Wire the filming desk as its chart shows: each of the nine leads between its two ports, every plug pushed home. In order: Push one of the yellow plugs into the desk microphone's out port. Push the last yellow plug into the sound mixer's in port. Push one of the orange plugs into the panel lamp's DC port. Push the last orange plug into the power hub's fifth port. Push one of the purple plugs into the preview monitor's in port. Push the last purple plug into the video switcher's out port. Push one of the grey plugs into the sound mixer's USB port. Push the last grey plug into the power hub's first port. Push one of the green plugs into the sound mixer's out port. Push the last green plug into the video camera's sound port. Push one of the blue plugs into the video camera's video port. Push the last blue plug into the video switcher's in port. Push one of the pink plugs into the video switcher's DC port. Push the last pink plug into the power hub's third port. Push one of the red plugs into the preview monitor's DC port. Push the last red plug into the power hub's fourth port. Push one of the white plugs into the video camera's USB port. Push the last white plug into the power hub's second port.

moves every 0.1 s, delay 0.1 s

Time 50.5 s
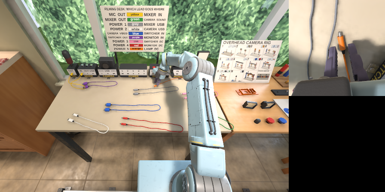C549 R521660420472594483449500586020e553578355 E500549

R499509501500500501480
R499505501
R500502501500500500500
hold
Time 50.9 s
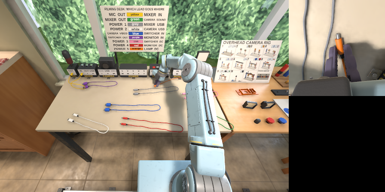C549 R521664420471594483449500586011e553582357 E500549

hold
hold
R500498500
R500490500
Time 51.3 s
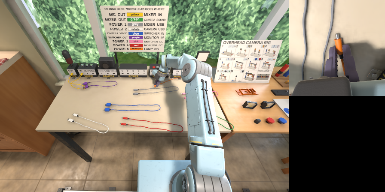C549 R521664420471594483449500586010e553582357 E500549

R500480499500501499500
R497471499501509497500
R492466499503518494500
R489472499503526490500
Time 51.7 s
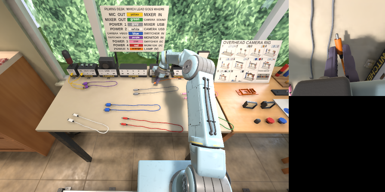C549 R520654420473595487458500591010e552576354 E500549

R486482499503532488500
R485490499502536488500
R485494498500538488500
R484498499498539490500
